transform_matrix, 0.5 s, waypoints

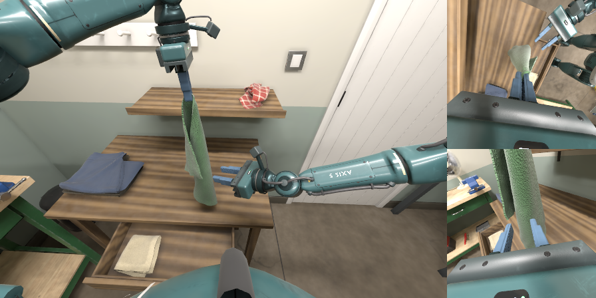R 468 31 1032, 42 84 -35, 89 -45 -2, 37. L 535 119 1262, 0 -9 -100, -100 -9 0, 3. Base. Head 3 40. Camera 114 4 1436, 76 4 -64, 5 -100 0
right matrix: 0.171 0.890 0.421 0.468 0.302 -0.455 0.838 0.031 0.938 -0.016 -0.347 1.032; gripper: 0.037
left matrix: 0.088 -0.996 0.003 0.535 -0.992 -0.088 -0.089 0.119 0.089 0.004 -0.996 1.262; gripper: 0.003
base: 0.000 0.000 0.000
head: 0.052 0.700

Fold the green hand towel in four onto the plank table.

right matrix: 0.213 0.799 0.562 0.440 0.272 -0.601 0.751 0.076 0.938 -0.007 -0.346 1.034; gripper: 0.034
left matrix: 0.086 -0.996 0.004 0.534 -0.992 -0.086 -0.090 0.119 0.089 0.004 -0.996 1.262; gripper: 0.000
